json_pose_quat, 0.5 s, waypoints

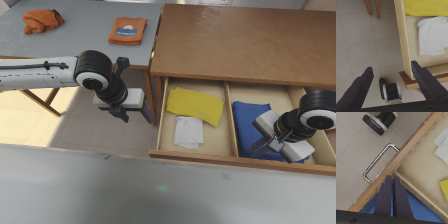R 291 -272 170, -6 1 -100, 84 54 -5, 5. L 361 138 205, 10 -14 -99, -1 -99 14, 81. Base. Head 6 60. Camera 136 7 668, 50 5 -87, 10 -100 0
{"right": {"position": [0.291, -0.272, 0.170], "rotation": [0.028, -0.482, -0.876, 0.011], "gripper": 0.005}, "left": {"position": [0.361, 0.138, 0.205], "rotation": [0.068, 0.996, -0.002, 0.051], "gripper": 0.081}, "base": [0.000, 0.000, 0.000], "head": [0.098, 1.050]}

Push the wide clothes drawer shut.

{"right": {"position": [0.246, -0.277, 0.154], "rotation": [0.017, -0.617, -0.787, 0.013], "gripper": 0.000}}
